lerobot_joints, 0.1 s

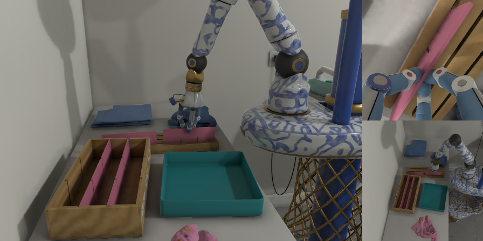R joints -6 26 -14 133 28 17 52, 418 -34 85, 12 1 -99, 10 -99 0, 0, tips 0 -8 146, 5 5 146, -5 5 146. Torso joints 551. Base. Camera 492 1099 504, -4 -95 -32, -100 5 -1
{"j1.pos": -6.3, "j2.pos": 25.6, "j3.pos": -14.2, "j4.pos": 133.3, "j5.pos": 27.6, "j6.pos": 16.6, "j7.pos": 51.7, "grip.pos": 0, "thumb_x.pos": 0.0, "thumb_y.pos": -8.3, "thumb_z.pos": 145.9, "index_x.pos": 4.6, "index_y.pos": 5.4, "index_z.pos": 145.5, "middle_x.pos": -5.2, "middle_y.pos": 5.4, "middle_z.pos": 145.5, "t1.pos": 551.2, "forward.pos": 0.0, "left.pos": 0.0, "turn_left.pos": 0.0}

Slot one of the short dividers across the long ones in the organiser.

{"j1.pos": -10.6, "j2.pos": 21.6, "j3.pos": -18.9, "j4.pos": 133.1, "j5.pos": 24.0, "j6.pos": 21.1, "j7.pos": 55.3, "grip.pos": 29, "thumb_x.pos": 0.0, "thumb_y.pos": 22.6, "thumb_z.pos": 122.6, "index_x.pos": -27.5, "index_y.pos": -16.1, "index_z.pos": 111.1, "middle_x.pos": 27.6, "middle_y.pos": -16.0, "middle_z.pos": 111.0, "t1.pos": 551.3, "forward.pos": 0.0, "left.pos": 0.2, "turn_left.pos": 0.0}
